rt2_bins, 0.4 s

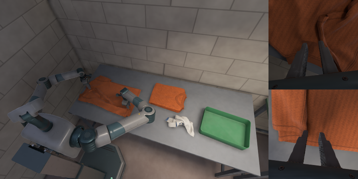R 571 -250 45, 0 0 -100, 100 -4 0, 27. L 680 286 48, -1 0 -100, -83 -55 1, 27. Base. Camera -38 -661 1342, 52 27 -81, 33 -94 -10

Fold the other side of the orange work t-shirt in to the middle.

0 151 132 159 128 128 130 193 139 128 160 129 128 106 193 128 128 128
